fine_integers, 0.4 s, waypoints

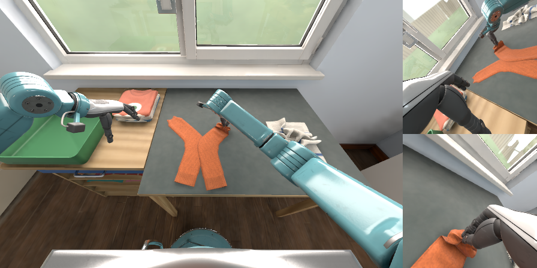R 621 -116 807, 0 0 -100, 76 -65 -1, 0, tips 14 41 124, 21 47 124, 5 50 125. L 480 271 936, 0 0 -100, -88 48 0, 96, tips 15 12 123, 21 -106 124, 4 -106 125. Base. Head 0 52. Camera 170 0 1291, 62 0 -78, 0 -100 0
62067,-11591,80717,-28514,-13039,35,0,1411,4081,12442,2113,4673,12446,505,4958,12511,47968,27129,93611,16039,-27005,37,9600,1512,1193,12311,2122,-10563,12425,411,-10617,12531,0,0,0,3,9003

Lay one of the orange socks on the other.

57319,-7778,84915,-26863,-16197,-84,8,2108,8473,9748,1714,1970,10746,506,3459,11612,47966,27136,93597,16073,-27008,22,9600,1511,1193,12311,2122,-10562,12426,411,-10615,12531,2,-3,0,28,9005
